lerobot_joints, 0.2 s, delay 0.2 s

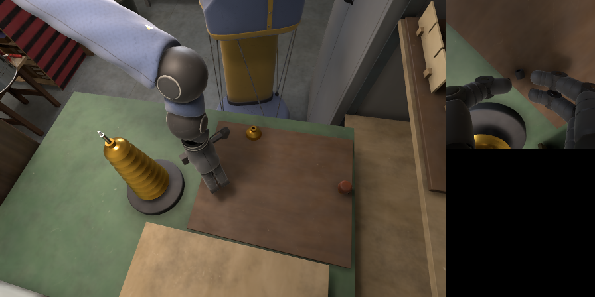R joints 118 34 -122 105 -69 18 130, 765 -199 979, 0 1 -100, 88 48 0, 25, tips 0 -24 158, 15 23 160, -15 23 160. Torso joints 653. Base. Camera 1039 -103 1624, -47 -7 -88, 5 99 -10
{"j1.pos": 118.2, "j2.pos": 34.0, "j3.pos": -122.2, "j4.pos": 105.1, "j5.pos": -68.8, "j6.pos": 18.1, "j7.pos": 129.6, "grip.pos": 16, "thumb_x.pos": 0.0, "thumb_y.pos": -24.2, "thumb_z.pos": 158.4, "index_x.pos": 15.2, "index_y.pos": 23.3, "index_z.pos": 160.1, "middle_x.pos": -15.2, "middle_y.pos": 22.6, "middle_z.pos": 159.8, "t1.pos": 652.8, "forward.pos": 0.0, "left.pos": 0.0, "turn_left.pos": 0.0}

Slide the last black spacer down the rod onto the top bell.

{"j1.pos": 117.8, "j2.pos": 34.2, "j3.pos": -122.2, "j4.pos": 105.3, "j5.pos": -68.5, "j6.pos": 17.5, "j7.pos": 129.6, "grip.pos": 16, "thumb_x.pos": 0.0, "thumb_y.pos": -24.1, "thumb_z.pos": 158.4, "index_x.pos": 15.2, "index_y.pos": 22.6, "index_z.pos": 160.4, "middle_x.pos": -15.2, "middle_y.pos": 22.9, "middle_z.pos": 159.9, "t1.pos": 652.9, "forward.pos": 0.0, "left.pos": 0.0, "turn_left.pos": 0.0}
